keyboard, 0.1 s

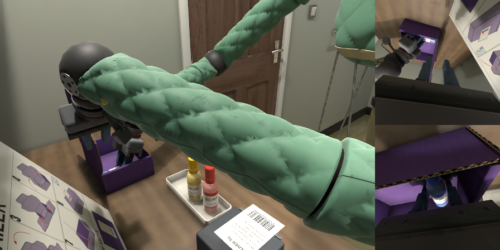R -235 429 611, -33 91 -24, 58 -1 -82, 38. L -217 239 461, -32 82 48, -81 2 -58, 26. Base. Camera 451, -3 42 91, 100 6 0

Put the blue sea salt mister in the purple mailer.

R> z10
